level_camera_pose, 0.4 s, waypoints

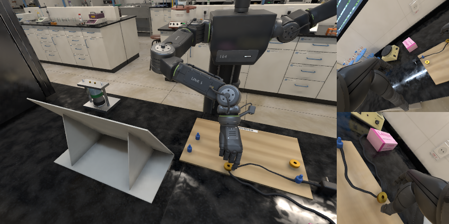R 181 460 350, -1 100 0, -4 0 -100, 38, tips 13 5 105, 13 74 105, 5 37 63, -8 34 56, -18 33 50. L 580 186 491, 0 100 0, 10 0 99, 81, tips 13 10 103, 18 -89 104, 3 -90 105, -11 -90 102, -24 -88 86. Base. Camera 1424, -3 60 80, 100 5 0
R545615337499600500496500400038t500500500i500500500m500500500r500500500l500500500 L645546373500600500510500599081t500500500i500500500m500500500r500500500l500500500 B500500500

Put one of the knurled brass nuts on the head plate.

R545619337500600500496500400033t500503500i500495500
